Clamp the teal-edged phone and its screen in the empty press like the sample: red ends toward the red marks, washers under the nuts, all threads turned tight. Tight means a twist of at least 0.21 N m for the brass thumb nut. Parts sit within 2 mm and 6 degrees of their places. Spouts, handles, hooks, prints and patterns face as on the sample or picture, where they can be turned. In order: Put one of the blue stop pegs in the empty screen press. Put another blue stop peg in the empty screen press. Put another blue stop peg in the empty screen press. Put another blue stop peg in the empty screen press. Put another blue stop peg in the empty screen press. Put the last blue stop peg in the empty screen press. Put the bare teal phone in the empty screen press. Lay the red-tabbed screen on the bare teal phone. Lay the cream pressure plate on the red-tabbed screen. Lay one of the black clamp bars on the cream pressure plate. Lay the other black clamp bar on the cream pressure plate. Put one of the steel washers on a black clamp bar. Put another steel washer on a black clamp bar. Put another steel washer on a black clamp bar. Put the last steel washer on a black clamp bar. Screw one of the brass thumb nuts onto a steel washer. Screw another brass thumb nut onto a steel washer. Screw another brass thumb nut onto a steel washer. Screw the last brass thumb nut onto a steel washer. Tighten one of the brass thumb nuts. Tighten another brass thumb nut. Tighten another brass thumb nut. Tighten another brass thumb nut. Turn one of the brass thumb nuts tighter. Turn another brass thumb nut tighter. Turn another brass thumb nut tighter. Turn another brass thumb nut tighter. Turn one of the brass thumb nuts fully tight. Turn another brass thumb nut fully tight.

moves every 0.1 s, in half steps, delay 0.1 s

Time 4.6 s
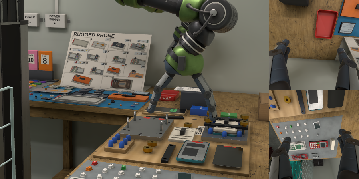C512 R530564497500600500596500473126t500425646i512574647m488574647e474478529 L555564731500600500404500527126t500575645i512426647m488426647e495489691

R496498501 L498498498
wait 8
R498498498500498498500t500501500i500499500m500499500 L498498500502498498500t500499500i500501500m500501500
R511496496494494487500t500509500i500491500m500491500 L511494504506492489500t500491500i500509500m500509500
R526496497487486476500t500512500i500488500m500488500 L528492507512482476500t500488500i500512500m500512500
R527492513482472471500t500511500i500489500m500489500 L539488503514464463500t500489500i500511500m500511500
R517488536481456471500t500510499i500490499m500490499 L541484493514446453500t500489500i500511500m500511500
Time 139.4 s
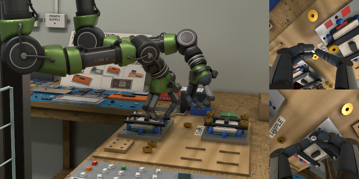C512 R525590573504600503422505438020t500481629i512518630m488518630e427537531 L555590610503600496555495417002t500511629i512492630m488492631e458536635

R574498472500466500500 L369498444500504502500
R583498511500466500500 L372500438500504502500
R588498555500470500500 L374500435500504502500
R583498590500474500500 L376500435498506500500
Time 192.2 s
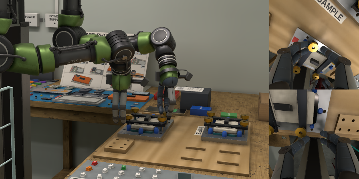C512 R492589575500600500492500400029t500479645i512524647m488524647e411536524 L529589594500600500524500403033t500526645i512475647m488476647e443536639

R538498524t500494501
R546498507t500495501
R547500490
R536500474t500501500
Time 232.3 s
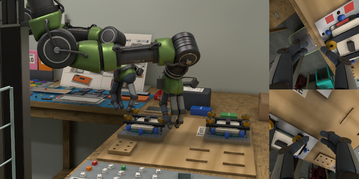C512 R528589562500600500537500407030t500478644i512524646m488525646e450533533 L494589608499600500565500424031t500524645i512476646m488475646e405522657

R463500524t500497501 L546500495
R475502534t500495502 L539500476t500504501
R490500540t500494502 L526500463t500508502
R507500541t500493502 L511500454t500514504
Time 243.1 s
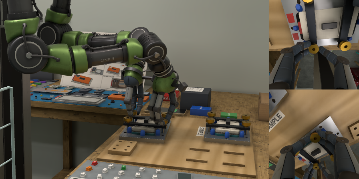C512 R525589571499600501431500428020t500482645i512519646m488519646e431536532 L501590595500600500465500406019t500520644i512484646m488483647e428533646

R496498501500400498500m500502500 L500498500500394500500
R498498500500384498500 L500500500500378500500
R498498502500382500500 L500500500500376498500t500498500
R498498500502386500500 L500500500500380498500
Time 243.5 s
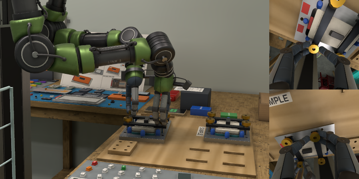C512 R524589571500600500478500403024t500480645i512522646m488521646e435536533 L501590595499600501521501402022t500521644i512482646m488481646e422531651

R498498500502386500500i500499500 L500496500497400496500t500497500
R498498500502384500500 L502496498497438496500t500496499
R498498500500398500500t500503501i500500501m500495500 Lt500503501i500503501m500504500
R498498500500434502500i500501500 Lt500504501m500500501
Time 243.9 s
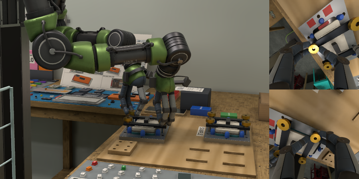C512 R524589571500600500535500406024t500480645i512521647m488521646e446534535 L501590595500600500565501424021t500520644i512482646m488481646e420529658

Rt500503501i500501500m500501500 Lt500496499i500504499m500506498
Rt500502499i500496499m500497499 Lt500485495i500510496m500512495
Rt500511495i500488497m500489496 L498500498t500476490i500517492m500519492
Rt500519490i500482494m500482493 Lt500480491
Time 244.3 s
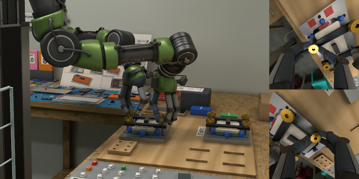C512 R524589571499600501561501420021t500483645i512521647m488521647e451532536 L502590595500600500568500427017t500518644i512484646m488483646e420528659

R498498500500518498500t500514494i500487496m500485495 L498498498500514500500t500485494i500513495m500515495
R498498502500556498500t500514494i500488496m500485495 L496498501500544500500t500488496i500511496m500513496
R498498502500594500500 L496498501500572500500
R500498500500616500500 L496498499500590500500
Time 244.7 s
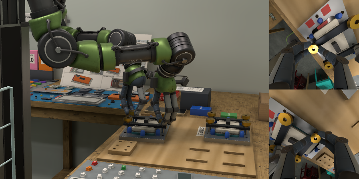C512 R524590571500600500546500411017t500484644i512518646m488519646e449533536 L502590595500600500558500418016t500518644i512484646m488484646e420529658

R500498500500624500500t500515494i500487496m500484495 L498498498498598500500t500484494i500512496m500514495
R498498500500626500500t500517492i500485495m500483494 L498500498498600500500t500485494m500513495
R498498500502626500500t500520491i500484494m500481493 L498500498498600500500t500486495i500511496m500512496
R498498500502626498500t500521490i500483493m500480492 L496498499500600498500t500485494m500513495
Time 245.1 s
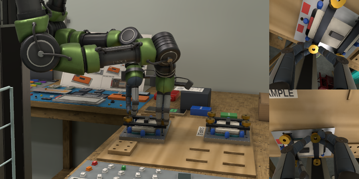C512 R525590571499600499477499403017t500484644i512518646m488519646e439535533 L501590595500600500506500400016t500518644i512484646m488484646e422531651

R498498500502606498500t500512495i500490496m500489496 L496498499500584500500t500492497i500506498m500507498
Rt500501500i500499500m500499500 L498498500500550500500t500499500i500501500m500501500
R494498501502508498500t500499500i500501500m500502500 L498500500500500500500t500502500i500499500m500499500
R494498501500450500500t500497500i500503500m500503500 L500500500500444500500t500503500i500498500m500498500
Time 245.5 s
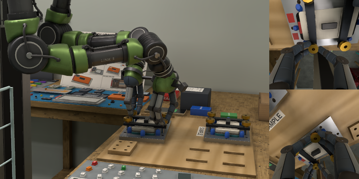C512 R525590571500600501430500428019t500483645i512518646m488519647e431536532 L501590595500600500465500406018t500518644i512483646m488482647e428533646

R494500501500410500500 L500500500500404500500
R496500503500386500500m500502500 L500500500500382500500
R496498501502380498500m500501500 L498498500498376498500
R498496502502384498500 L500498500498378498500
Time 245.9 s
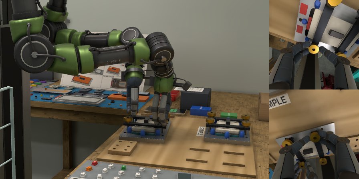C512 R524590571499600500473500404024t500481644i512522646m488522646e435536532 L501590595499600501516501401023t500521644i512482646m488481647e423531650

R498498500502388500500 L500498500497392496500
R498498500500386500500m500499500 L502498498497428496500
R498498500500390500500t500502501i500496500m500495500 Lt500503501i500504500m500505500
R498498500500422502500 Lt500497500i500504499m500505499
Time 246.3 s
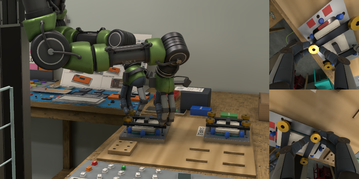C512 R524590571500600500538500407024t500481644i512522646m488522646e445534534 L502590595500600500566500425023t500521644i512481646m488481647e420529658

Rt500503501i500501500 L498498498500496500500t500490497i500509497m500510496
Rt500501499i500499499m500498499 Lt500483494i500514495m500515494
R498498502500496500500t500510496i500491497m500491497 Lt500482492i500516493m500516493
Rt500518491i500484494m500484494 Lt500481492i500517493m500517493
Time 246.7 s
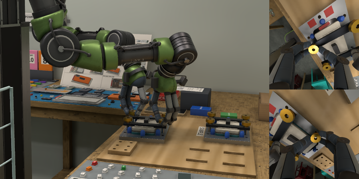C512 R524589571499600500560501420021t500483645i512521647m488520647e451532536 L502590596500600500568500427019t500519644i512483646m488483646e420528659

R498498502500510498500t500521490i500481494m500481493 L498496498500508500500t500482492
R500498502500546498500t500519491 L498496498500534500500t500481492i500518493m500518493
R500498500500584498500t500519491i500482494m500481493 L498496498500566500500
R500498500500612500500 L496496499500588498500
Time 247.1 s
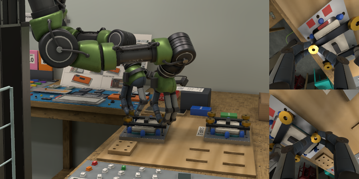C512 R524590571500600500550500413016t500485644i512518646m488518646e450533536 L502590595500600501561501421017t500518643i512484646m488484646e420529658

R500498500502624500500t500516493i500485495m500483494 L496496499498596498500
R500498500502626500500t500513495i500488496m500487495 L496498499498598500500
R498498500502628500500t500515493i500487495m500485494 L498498498498600500500
R498498500502628500500t500518492i500485495m500484494 L496496499500600500500
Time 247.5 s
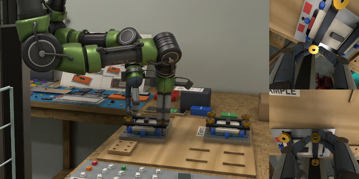C512 R525590571499600500483499402017t500485644i512518646m488518646e440535533 L501590595500600501511501401016t500518643i512485646m488485646e421530651

R498498500502618498500t500520491i500483494m500482493 L496496499500592500500
R496498501502582498500 L498496498500564500500
L498496498498534500500
hold
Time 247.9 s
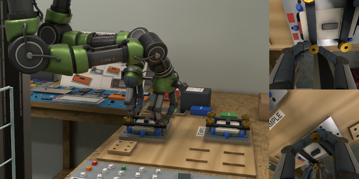C512 R525590571499600501430500429016t500485644i512518646m488517646e431536532 L501590595500600500464500407016t500518643i512485646m488484646e428533647

hold
L498496500500500500500
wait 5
L496494499
hold
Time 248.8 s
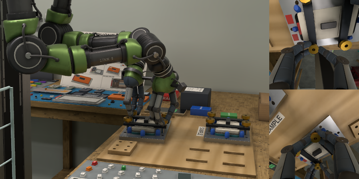C512 R525590571500600501427500431016t500485644i512518646m488517646e430536532 L501590595500600500461500408017t500518643i512484646m488484646e429533646

hold
Rt500519491m500483493 Lt500482492i500517493m500517493
R494498501500496500500t500509496i500492497m500492497 L496496501500496500500t500491497i500508497m500508497
R494498501500488500500t500499500i500500501m500500501 L496496501500486500500t500501500i500500501m500499500
R494498501500454500500t500498500i500502500m500502500 L498496500500452500500t500502500i500498500m500498500
R494498503500418500500t500498500i500503500m500503500 L498496500500414500500
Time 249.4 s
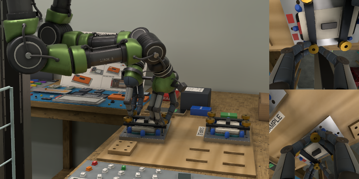C512 R525590571500600501430500428019t500483644i512519647m488518647e430536532 L501590595500600500466500406020t500520644i512483647m488483647e428533646

R496500503500392500500t500499500 L498498500500388500500
R496500501500382500500 L498498500500376500500
R498498500502382500500 L500498500498378498500
R500498500502386500500 L502498500497384496500
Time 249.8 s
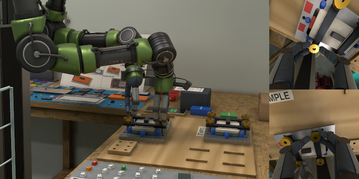C512 R524590571499600499483499401023t500481644i512522646m488520646e437536533 L501590596499600501527501404022t500521644i512482646m488482646e422531651

R498498502502386500500 L502498498497414496500
R498498500502386500500t500499501i500499500m500499500 L500498498497450496500t500503501m500501500
R498498500502408500500t500503501i500496500m500500501 Lt500501501
R498498500m500500501 L498498498t500492498i500507498m500509497
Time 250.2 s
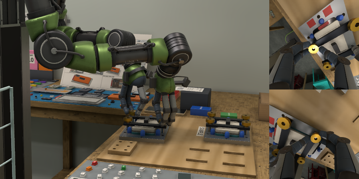C512 R524590571500600500540500408024t500481645i512522646m488521646e447533535 L502589595500600500566500425023t500521644i512482646m488481647e420528659

R498498500500478500500t500504500i500495500m500500499 Lt500482493i500514495m500516494
Rt500504498i500496499m500494498 Lt500479491i500517493m500519492
Rt500513494i500489496m500487495
Rt500520489i500483493m500480493 Li500517494m500520493
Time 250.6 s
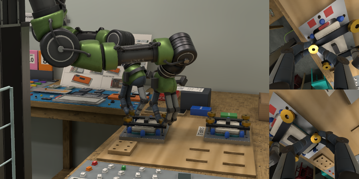C512 R524590571500600501560501420020t500484645i512520647m488521647e451532536 L502590596501600500568499427017t500518643i512484645m488482646e420528659

R498498500500528500500t500521490i500482493 L498498498500522500500t500482493
R498498500500568500500t500520490m500480493 L496498499500554500500
R500496500500602500500 L496498499500582500500
R500496500500620500500 L495498497500594500500
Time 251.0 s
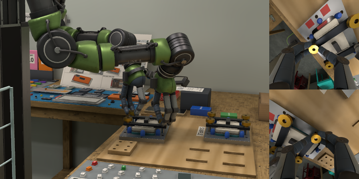C512 R524590571500600500542500409016t500486644i512518646m488519646e449533535 L502590596500600500555500417017t500519643i512486646m488484646e419528658

R498496498500626500500 L497498496500598500500
R498498498502628500500 L495498497500600500500
R496498499502626500500 L496498499498600500500
R496496499502624500500t500518492i500485494m500483494 L496498499498598500500t500482492i500513494m500516493
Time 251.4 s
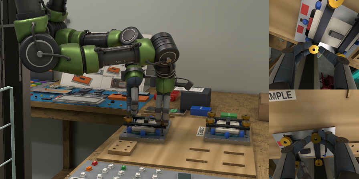C512 R525590571499600500471499404016t500485644i512518646m488519646e438536533 L501590596500600501502501400017t500519644i512486646m488484646e422531651

R494496501502594498500t500508497i500493498m500492498 L496498499498574500500t500492497i500506497m500508497
R494496501502550498500t500500499i500501500m500501500 L496498499500538500500t500501500i500499500m500499500
R492498503500490498500t500499500i500502500m500502500 L496498499500482500500t500502500i500499500m500499500
R492498503500436500500t500498500i500503500m500503500 L498500500500430500500t500502500i500499500m500499500
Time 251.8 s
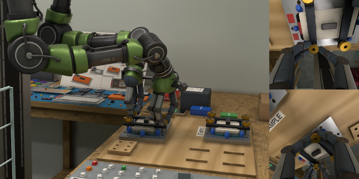C512 R525590571500600501431500428018t500484644i512519646m488519647e431536532 L501590595500600500465500406019t500519644i512484646m488482647e428533646

R494498503500400500500 L498500500500394500500
R496498501500384500500m500501500 L500500500500378500500t500501500
R498498500502382498500 L500498500500376498500
R498498500502386500500 L500498500498380498500
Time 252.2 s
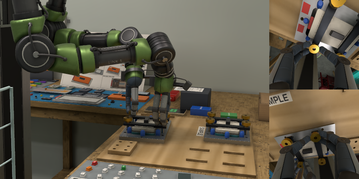C512 R524590571499600499478499403024t500482644i512522646m488522647e436536533 L501590596499600501521501402023t500522644i512482646m488481647e422531651

R498498500502386500500 L502496498497400496500t500499500
R498498500502384500500i500498500 L502496498497438496500t500498500
R498498500502398500500t500502501i500501500m500495500 Lt500496502i500503501m500505500
R498498500500434500500m500499500 L500498498t500501501i500501500m500503499
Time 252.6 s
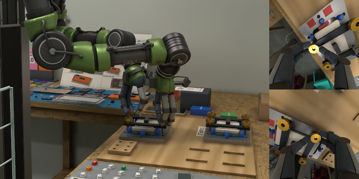C512 R524590571500600500543500410023t500482644i512522646m488522647e446534535 L502590596500600500567500426022t500521644i512483646m488481647e420529658

Rt500503501 Lt500493498i500508498m500510497
Rt500505498i500494499m500494498 Lt500485493i500514494m500515494
R498498500500498500500t500513493i500486496m500486495 Lt500480490i500517492m500519492
Rt500520489i500480493m500479492 Lt500482492i500516493m500517493
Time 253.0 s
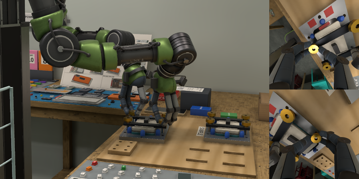C512 R524590571500600500561500420020t500484645i512522646m488521647e451532536 L502590596500600500568500427017t500518644i512485646m488484646e420528659

R500498500500518500500t500517491i500484494m500482493 L498498498500514500500t500481492i500518493m500519492
R500498500500558500500t500518491i500484494m500481493 L498496498500544500500
R500498500500594500500t500516492i500486495m500483494 L498498498500572500500
R500496500500616500500t500515494i500488497m500485495 L498498498498590500500i500517493
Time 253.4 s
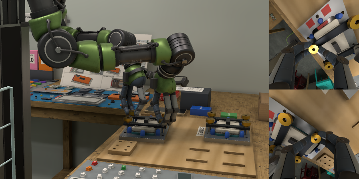C512 R524590571500600500552500414017t500485644i512519645m488519646e449533536 L502590596500600501562501422016t500518643i512485646m488484646e420529658

R500496500502624500500t500512495i500490497m500488496 L498498498498598498500
R498496500502626500500t500514494i500488496m500486495 L498498498498600498500
R498498500502626500500t500517492i500486495m500484494 L496498499498600498500
R496498501500626500500t500519490i500484494m500483493 L496498499500600500500
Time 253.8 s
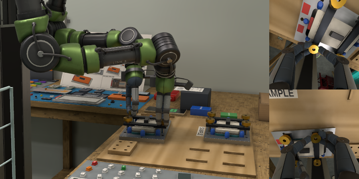C512 R525590571499600500485500401018t500485644i512520646m488519646e439535533 L501590595500600500513500401016t500518643i512486646m488485646e422531651

R496498501502608498500 L496498499500586500500
R496496501502568498500t500519491 L498496498500556500500
R494496501502532498500
hold
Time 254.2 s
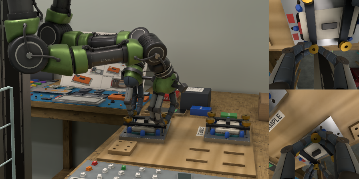C512 R525590571499600500430500428017t500485643i512520646m488518646e431536532 L501590595501600500464500407016t500518643i512486646m488484646e428533646

hold
hold
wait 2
R494496503500496500500t500511496i500491497m500491497 L498498498500494500500t500489496i500510496m500510496
R492498503500486500500t500501500i500499500m500499500 L498498498500484500500t500499500i500501500m500501500
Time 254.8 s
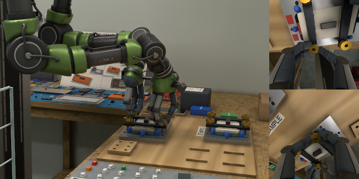C512 R525590571500600501427500432017t500485643i512520646m488518646e430536532 L501590595500600500461500408016t500518643i512486646m488484646e429533646

R492498503500454500500t500499500i500501500m500501500 L498498500500450500500t500501500i500499500m500499500
R492498501498418500500t500497500i500502500m500503500 L498498500500414500500t500503500i500498500m500498500
R494500501500390500500i500502500m500503500 L498500500500386500500t500503500i500497500m500498500
R496500501500380500500 L498500500500376500500
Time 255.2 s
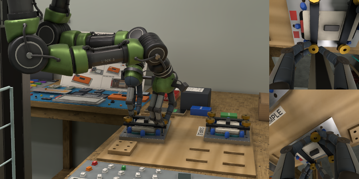C512 R525590571500600500443500418021t500482644i512522646m488519646e432536532 L501590595500600501483501402020t500520644i512483646m488482647e426532648

R498498500502382500500 L500498500498376498500m500499500
R498498500502386500500t500499500i500499500 L502498500497382496500t500501500
R498498500502386500500t500498500 L502498498497412496500
R498500500500384500500t500498501m500499500 L500498498497450496500t500502501i500501500m500501500
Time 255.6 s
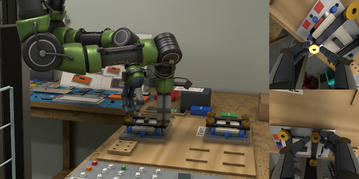C512 R524590571500600500508500400024t500481644i512523646m488522646e442535534 L501590596499600501551501414024t500522644i512481646m488481647e420529656

R498498500500408500500t500502501i500496500m500496500 Lt500493501i500504500m500505500
R498498500500446502500t500502501i500496500m500501500
Rt500503501i500496500m500501500 L498498498t500501501i500501500m500501500
Ri500499500m500499500 Lt500497498i500506498m500507497
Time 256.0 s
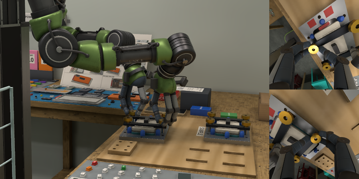C512 R524590571500600500558500419023t500481645i512521647m488521647e450532536 L502590596500600500568500427020t500519645i512483647m488482647e420528659

Rt500505498i500494498m500493498 Lt500488494i500513495m500514494
R498498500500500500500t500509496i500491497m500490497 Lt500486494
Rt500509496m500490497 Lt500486494i500513495m500514495
R498498500t500510496i500489497m500489497 Lt500489495i500511495m500512495
